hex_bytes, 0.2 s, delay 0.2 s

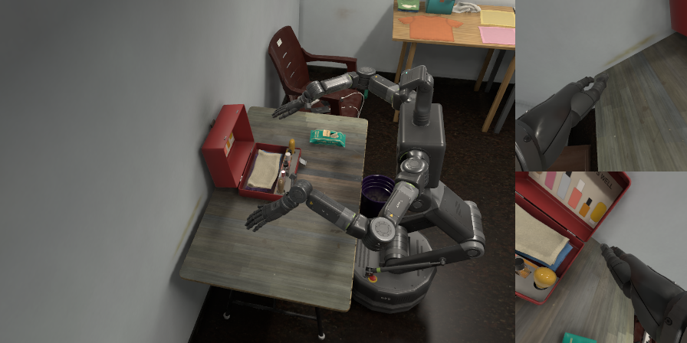R 129 1361 1725, 0 100 0, -97 0 25, 30, tips 56 104 74, 27 143 97, 4 154 102, -17 145 97, -39 121 88. L 6 1305 1020, 0 100 0, 100 0 2, 33, tips 67 -95 79, 26 -138 103, 4 -146 109, -17 -139 103, -38 -116 93. Base. Camera 2257, -3 71 71, 100 4 0

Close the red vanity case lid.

7FF8067FB80181B800B058008008008008008008008008008008008007F78127F481E7F57F97F880F800AF87D87F18108008008008008008008007F67EF800800800800800800
